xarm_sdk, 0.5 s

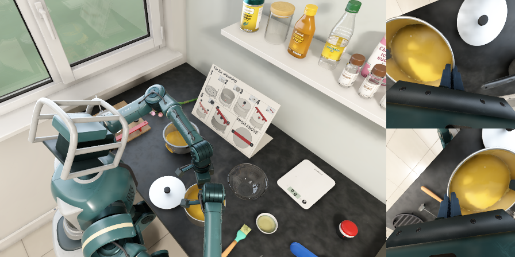R 362 -228 149, 0 3 -100, 20 98 3, 3. L 394 -83 148, 0 -3 -100, 20 98 -3, 3. Base. Camera 149 -576 1091, 26 61 -75, 92 -39 1
right.set_servo_cartesian([362.1, -227.7, 149.2, 178.2, -0.5, 168.6])
right.set_gripper_position(27)
left.set_servo_cartesian([393.9, -83.5, 147.5, -178.2, 0.1, 168.5])
left.set_gripper_position(26)
base.move(0.0, 0.0, 0.0)

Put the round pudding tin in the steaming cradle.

right.set_servo_cartesian([361.5, -230.9, 195.3, 179.8, -0.5, 168.1])
right.set_gripper_position(0)
left.set_servo_cartesian([393.8, -80.5, 194.8, -179.7, 0.3, 168.2])
left.set_gripper_position(0)
base.move(-0.2, -0.1, 0.0)
